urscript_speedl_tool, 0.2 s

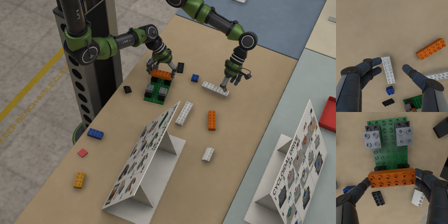R 0 1469 1267, -1 100 -1, -96 -1 29, 89, tips 0 -52 145, 12 53 147, -12 54 147. L 300 1423 1160, 0 100 0, -70 0 -72, 44, tips 0 31 145, 12 -30 147, -12 -30 147. Base. Camera 1536, 2 82 58, 100 -2 0

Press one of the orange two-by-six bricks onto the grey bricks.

speedl(in_tool([-0.002, 0.002, -0.003, 0.00, 0.00, 0.00]), a=5) # right
rq_move(105) # right
set_thumb([0.000, -0.047, 0.013]) # right
set_index([0.000, 0.041, 0.010]) # right
set_middle([0.000, 0.036, 0.008]) # right
speedl(in_tool([0.000, 0.000, 0.000, 0.00, 0.00, 0.00]), a=5) # left
rq_move(165) # left
set_thumb([0.000, 0.000, 0.000]) # left
set_index([0.000, 0.000, 0.000]) # left
set_middle([0.000, 0.000, 0.000]) # left
set_base([0.000, 0.000, 0.00])
